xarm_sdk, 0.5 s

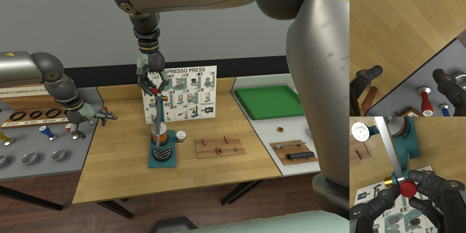R 574 12 318, -1 -1 -100, 27 96 -1, 21, tips 0 -19 145, 23 9 144, 0 20 147, -23 7 144. L 547 304 147, 3 1 -100, -64 77 -1, 74, tips 0 47 145, 23 -102 129, 0 -45 146, -23 -101 131. Base. Camera 134 -8 643, 66 -9 -74, -13 -99 0
right.set_servo_cartesian([574.2, 12.2, 318.2, -179.5, -0.2, 164.3])
right.set_gripper_position(140)
right.move_thumb(0.0, -18.8, 144.6)
right.move_index(23.0, 9.2, 144.1)
right.move_middle(0.0, 19.7, 147.1)
right.move_ring(-23.0, 7.5, 143.7)
left.set_servo_cartesian([546.9, 304.0, 147.1, -179.2, 1.6, -140.4])
left.set_gripper_position(502)
left.move_thumb(0.0, 47.0, 145.1)
left.move_index(23.0, -102.4, 129.3)
left.move_middle(0.0, -45.2, 146.4)
left.move_ring(-23.0, -100.9, 130.7)
base.move(0.0, 0.0, 0.0)

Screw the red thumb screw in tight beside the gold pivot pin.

right.set_servo_cartesian([574.4, 13.1, 319.1, -179.8, -0.4, 212.9])
right.set_gripper_position(199)
right.move_thumb(0.0, -24.3, 144.6)
right.move_index(23.0, 16.1, 145.1)
right.move_middle(0.0, 25.8, 147.1)
right.move_ring(-23.0, 14.8, 144.7)
left.set_servo_cartesian([546.9, 303.9, 147.2, -179.2, 1.6, -140.4])
left.set_gripper_position(505)
left.move_thumb(0.0, 46.8, 144.8)
left.move_index(23.0, -102.8, 128.8)
left.move_middle(0.0, -46.1, 146.3)
left.move_ring(-23.0, -103.2, 128.5)
base.move(0.1, 0.1, 0.0)
